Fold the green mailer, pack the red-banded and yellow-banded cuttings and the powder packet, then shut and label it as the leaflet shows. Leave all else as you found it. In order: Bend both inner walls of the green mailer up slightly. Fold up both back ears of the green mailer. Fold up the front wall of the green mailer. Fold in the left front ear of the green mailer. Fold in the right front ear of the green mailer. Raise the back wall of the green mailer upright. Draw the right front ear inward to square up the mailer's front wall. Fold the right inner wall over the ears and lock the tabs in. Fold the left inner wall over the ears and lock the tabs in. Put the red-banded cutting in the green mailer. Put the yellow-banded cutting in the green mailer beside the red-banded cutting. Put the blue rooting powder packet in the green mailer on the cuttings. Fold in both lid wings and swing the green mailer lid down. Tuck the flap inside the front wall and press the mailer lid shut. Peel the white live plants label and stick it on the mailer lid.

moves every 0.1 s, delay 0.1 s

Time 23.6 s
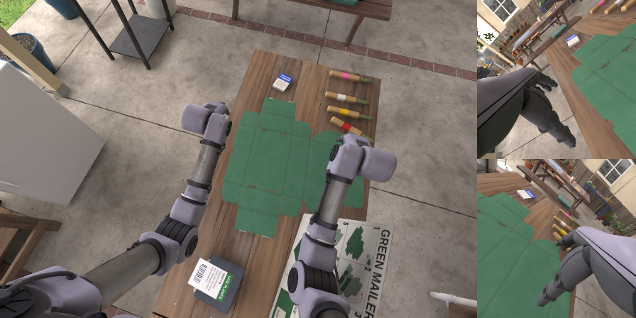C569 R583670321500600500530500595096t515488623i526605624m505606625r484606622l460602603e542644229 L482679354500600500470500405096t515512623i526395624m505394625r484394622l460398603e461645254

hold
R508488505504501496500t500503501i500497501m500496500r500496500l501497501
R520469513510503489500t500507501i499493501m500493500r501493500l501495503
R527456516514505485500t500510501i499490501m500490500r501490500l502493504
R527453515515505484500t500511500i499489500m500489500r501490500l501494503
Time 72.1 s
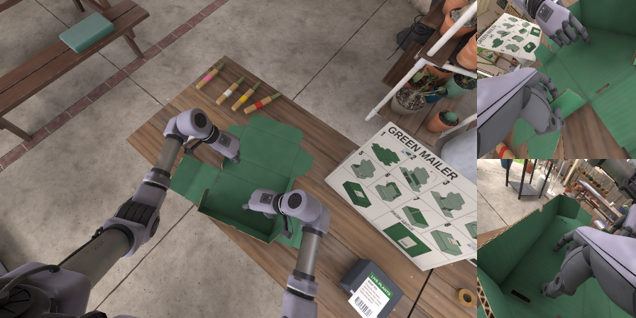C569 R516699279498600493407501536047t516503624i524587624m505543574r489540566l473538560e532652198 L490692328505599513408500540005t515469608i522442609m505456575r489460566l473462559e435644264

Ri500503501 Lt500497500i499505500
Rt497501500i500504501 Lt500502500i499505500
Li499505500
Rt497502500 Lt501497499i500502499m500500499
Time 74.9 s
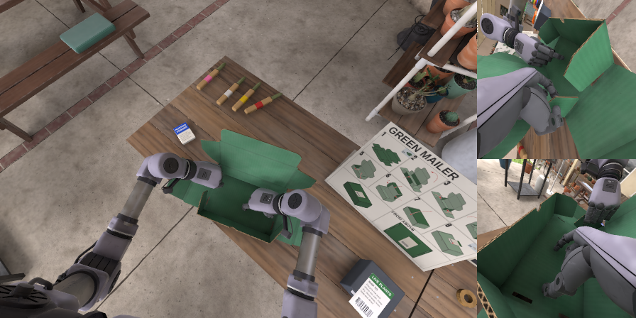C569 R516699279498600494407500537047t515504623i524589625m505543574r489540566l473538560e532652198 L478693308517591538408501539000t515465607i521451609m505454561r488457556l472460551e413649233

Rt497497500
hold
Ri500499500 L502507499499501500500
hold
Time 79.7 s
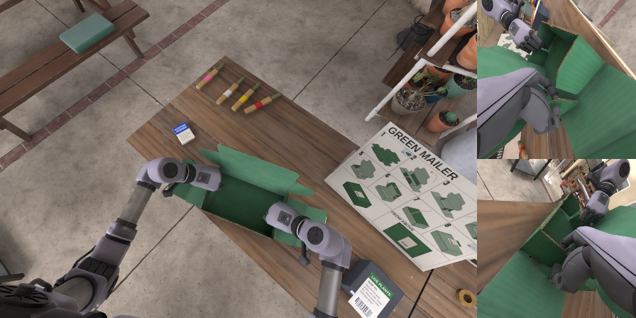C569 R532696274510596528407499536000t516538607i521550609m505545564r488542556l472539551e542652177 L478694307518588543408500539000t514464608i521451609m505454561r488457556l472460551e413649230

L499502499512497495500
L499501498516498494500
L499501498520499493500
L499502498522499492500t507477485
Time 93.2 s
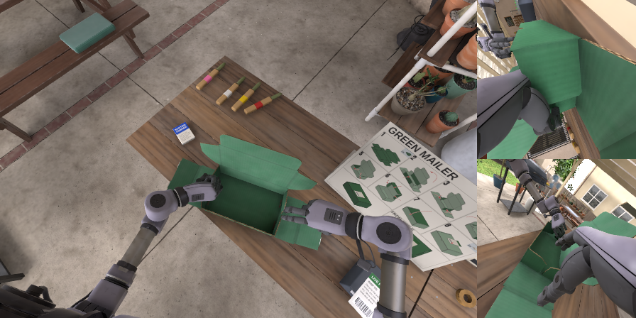C569 R548669267478597509409476535096t515488623i526606624m505606625r489540566l473538559e576646182 L478692308531545584406500535000t513464609i521451608m505455563r488457556l472460551e415648206

R528514491500499501500t500513501i499488501m500491500
R527514492501499502500t500512500i499489500m500489500
R526514492t500511500i499489500m500489500
R525515492500499501500t500511500i499490500m500489500
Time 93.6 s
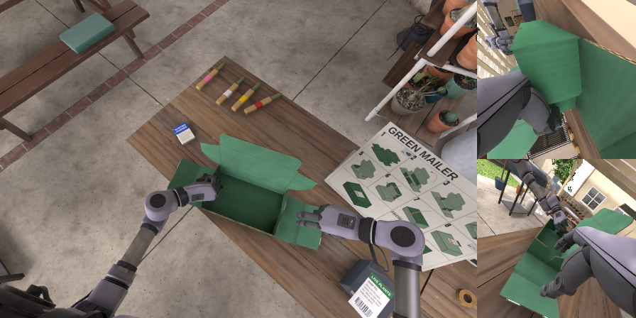C569 R558674264475596509410473534078t515502624i525593625m505597625r489540566l473538559e584642178 L478692308531544584406500535000t513464609i521451608m505455563r488457556l472460551e415648206

R517519493i499490500m500489500
R510524495t500507500i500495500m500489500
R506527496i500495500m500495500
R505527497m500495500
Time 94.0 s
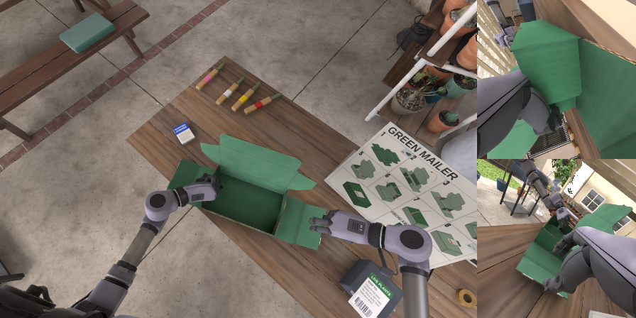C569 R566682262474596509410472533055t516513624i524581625m505584625r489540566l473538559e586640176 L478692308531544584406500535000t513464609i521451608m505455562r488457556l472460551e415648206

R501523499t500502500i500497500m500498500r500500499
R496520500t500510499i500494499m500494499r500500497l500500498
R494518501t499500500i500499500m500499500r500500499l500499500
R492516502r500500501l500500501
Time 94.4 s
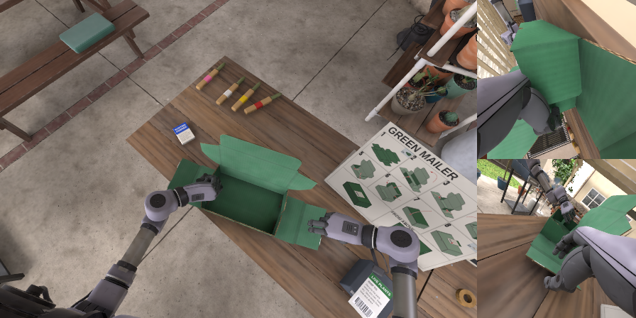C569 R567693262474596509410472533046t516517624i523577625m505579625r489540565l473538559e583643178 L478692308531544584406500535000t513464609i521451608m505455563r488457556l472460551e415648206

R485510505l500500501
R476504508
R471501510t500499500
R470501509
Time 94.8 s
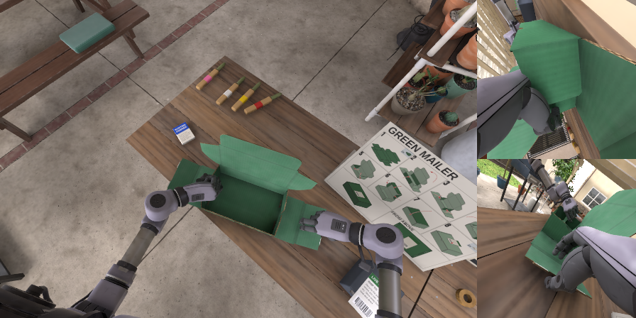C569 R560697264474596509410472533048t515515624i523578625m505578625r489540566l473538559e577646181 L478692308531544584406500535000t513464609i521451608m505455562r488457556l472460551e415648206

R478497506501500502500
R489493502502500504500
R495485501502500506500
R494478501502500507500t501502501
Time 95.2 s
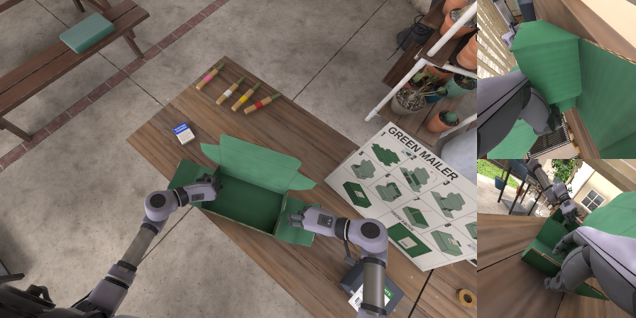C569 R551695267472595510410470532049t514514624i523578625m505579625r489540566l473538559e570648182 L478692308531544584406500535000t513464609i521451608m505455562r488457556l472460551e415648206

R492471502503500507500
R487465503503500508500
R479466506503500508500t501505500
R472471509502500507500t501505499
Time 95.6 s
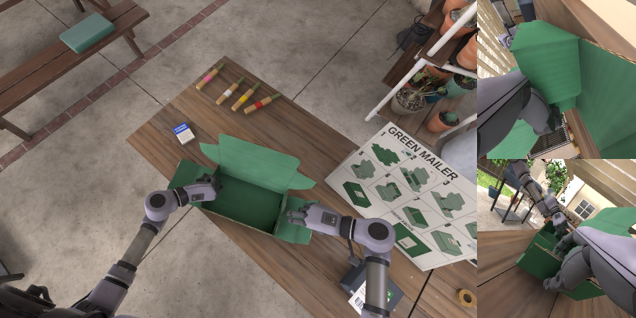C569 R547683269462591514414459531051t515512625i523578625m505579625r489540566l473538559e571648182 L478692308531544584406501535000t513464609i521451608m505455562r488457556l472460551e415648206

R466478512502500506500t501506499
R468484511501500505500t501507499
R497487500500500502500t501509499
R528486488499500498500
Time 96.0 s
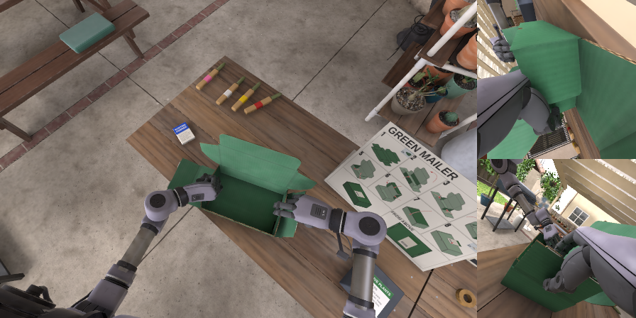C569 R534673274454587517418451529052t515511625i523578625m505579625r489540566l473538559e562651186 L478692308531544584406500535000t513464609i521451608m505455563r488457556l472460551e415648206

R545486482498500496500t500509499
R547487482498500496500
R546491482t499500500
R547495481t500496501
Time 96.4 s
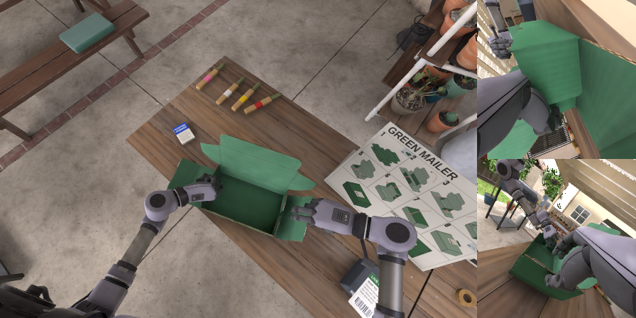C569 R550666268458590515416456530043t516520624i523578625m505579625r489540566l473538559e579645180 L478692308531544584406500535000t513464609i521451608m505454563r488457556l472460551e415648206

R540505484t500495501
R531514487
R528518488
R526520489
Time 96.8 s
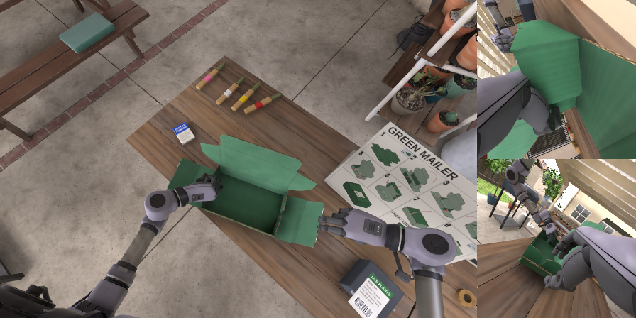C569 R567668261458590515416456530047t515516625i523578625m505579625r489540566l473538559e592636174 L478692308531544584406500535000t513464609i521451608m505454563r488457556l472460551e415648206

R516535493
R505547497
R499532499
R500511499
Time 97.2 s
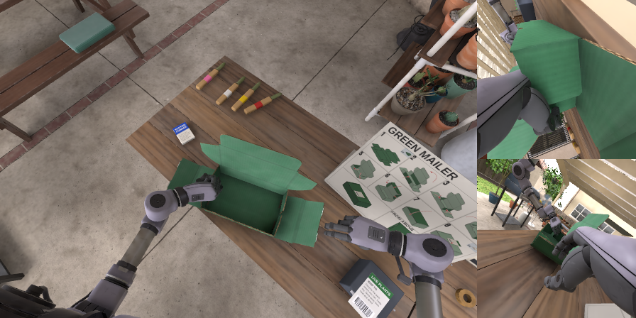C569 R575682259458590515416455530047t515516625i523578625m505579625r489540566l473538559e590638176 L478692308531544584406500535000t513464609i521451608m505454563r488457556l472460551e415648206

hold
hold
hold
hold
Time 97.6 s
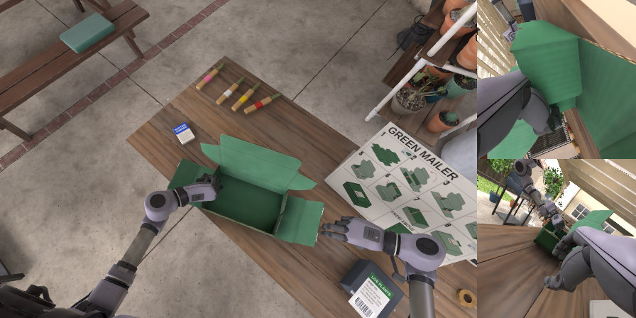C569 R575685259459590515415456530047t515516625i523578625m505579625r489540566l473538559e589638176 L478692308531544584406500535000t513464609i521451608m505454562r488457556l472460551e415648206

hold
hold
R501500498
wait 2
Lt507476483i499517487
R491503502
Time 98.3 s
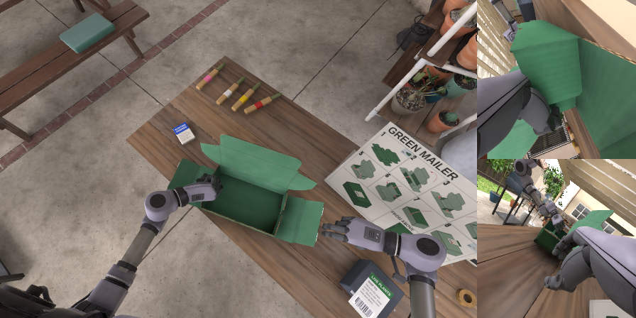C569 R575685259459590515415456530047t515516625i523578625m505579625r489540566l473538559e590638176 L478692308531544584406500535000t513464609i521451608m505454562r488457556l472460551e415648206

R477508507500500499500
R467508511
R464503512501500502500
R465497512502500505500
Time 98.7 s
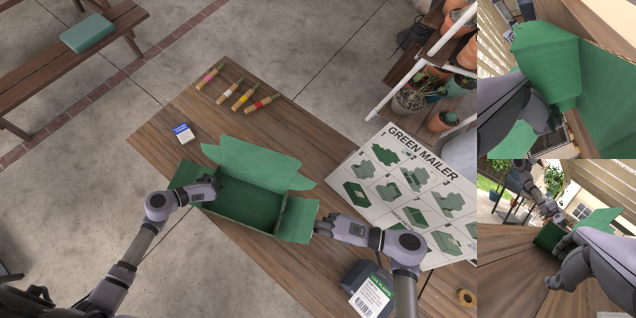C569 R565687262459590515415457530047t515516625i523578625m505579625r489540566l473538559e584642178 L478692308531544584406500535000t513464609i521451608m505454562r488457556l472460551e415648206

R465493512502500507500
R466491512503500509500
R467489512504500511500
R469490510504500511500
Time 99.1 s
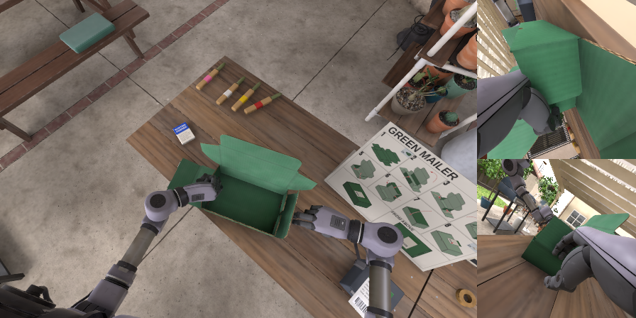C569 R549684268449584518421446528047t515516625i523578625m505578625r489540566l473538559e573647181 L478692308531544584406500535000t513464609i521451608m505454562r488457556l472460551e415648206

R472492509503500509500
R474495508502500506500i500501500
R477498508501500503500i500502500
R481503506499500498500i500503500
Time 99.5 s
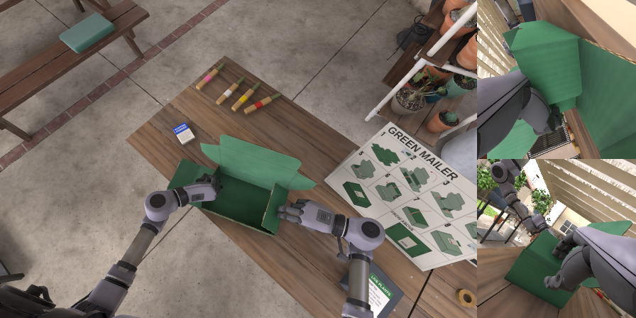C569 R537680273440577522428436526046t515516625i523576625m505577625r489540566l473538559e564650185 L478692308531544584406500535000t513464609i521451608m505454562r488457556l472460551e415648206

R486507504497501492500 L500503498506501498500
R492509501495500489500t500503499i500499500m500500501
R495509500495499490500t500507499i500496500m500497500r500500498l500500499
R498509500495499491500t501516497i499492499m500493498r500500497l500500498
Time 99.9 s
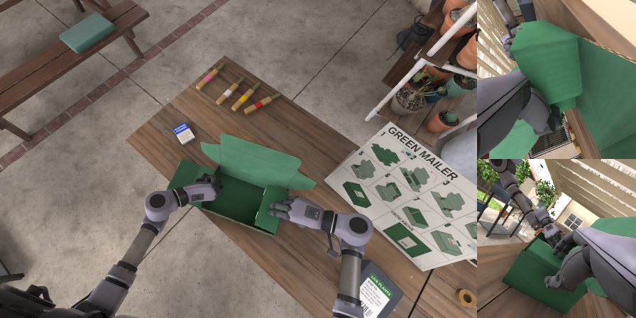C569 R532683274449584518421446529045t515517624i523578625m505577625r489540566l473538559e559652186 L478692308532543584406501535000t513464609i521451608m505454562r488457556l472460551e415648206

R500508499495499492500t500507499i500496499m500496499r500500497l500500497
R501508499494499492500t500504500i500497500m500496500r500500497
R500508499494498494500i500498500m500496500r500500499
R501508499494498495500i500497500
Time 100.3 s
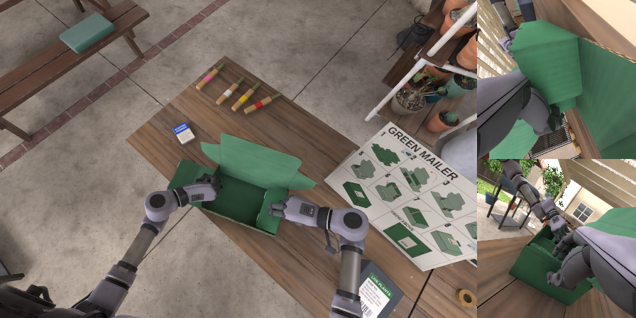C569 R533686274459590511415458531033t515525623i523573625m505574624r489540563l473538556e558652188 L478692308532543584406501535000t513464609i521451608m505454563r488457556l472460551e415648206

R502508499493498496500t500502500i500497500m500497500
R502508499494498497500t500503500i500497500m500497500
R502507499494498497500m500497500
R502509498495499496500t500503500i500497500m500497500
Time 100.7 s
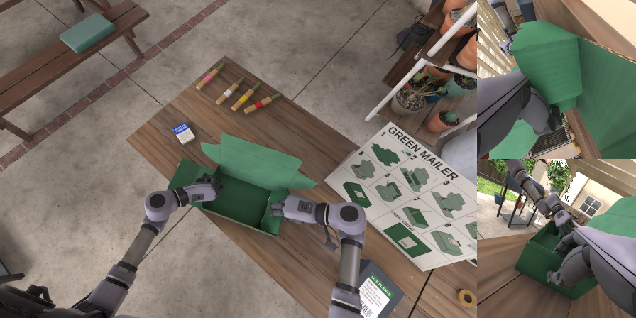C569 R533689274463593501412465531029t515527624i523571625m505572625r489540562l473538556e558652192 L478692308532543584406501535000t513464609i521451608m505454563r488457556l472460551e415648206

R503514498496500495500
R503516497495500493500m500497500
R502518497494501490500
R502519498493501489500
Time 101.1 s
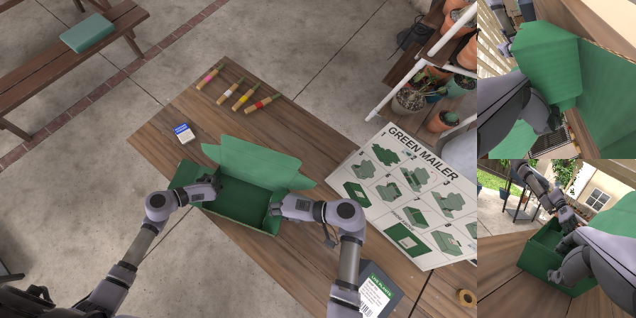C569 R534690274472596499409474531027t516529624i523571625m505571625r488542559l473538556e557652194 L478692308532544584406501535000t513464609i521451608m505455562r488457556l472460551e415648206

R502519497491501490500
R502519497491501490500
R502519497490501490500t500503499i500496499m500496499l500500501
R503519497491501493500
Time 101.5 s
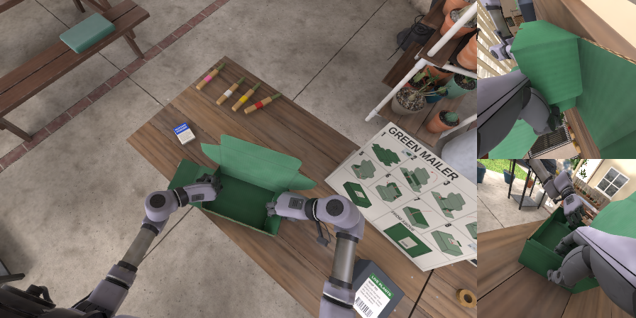C569 R533691275489599495406491533025t516529624i523570625m505570625r488542555l473538556e553652195 L478692308531544584406501535000t513464609i521451608m505455562r488457556l472460551e415648206

R504518496492501497500i500497500m500497500
Ri500498500m500498500
Rt500503500i500497500m500497500l500500499
Rt500505499i500496499m500496499
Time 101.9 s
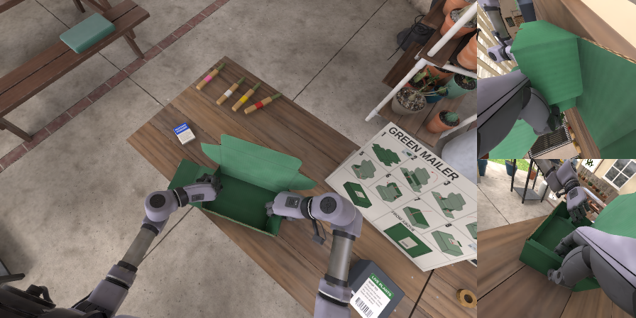C569 R533691274495600492406498534022t516530623i522567625m505568625r488542555l473538557e550653196 L478692308532543584406501535000t513464609i521451608m505455562r488457556l472460551e415648206

Rt500507499i500496499m500495499r500499507
Rt501508498i500495499m500495499l500501499
R505515496495501502500t501509498i500495499m500495499r500499506
Rt501511497i500494499m500494498
